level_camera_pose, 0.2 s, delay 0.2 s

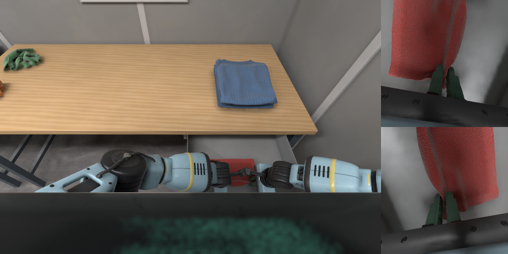R 264 749 285, -16 96 25, 2 -25 97, 9. L 129 748 283, 17 96 24, -1 24 -97, 9. Base. Head 0 52. Camera 1433, 0 79 62, 100 0 0
R566687321484596525502475597009 L532687321517596524499524403009 B500500500 E500500

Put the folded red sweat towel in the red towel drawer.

R566687320484596524502476597019 L532688320517596523499524403024
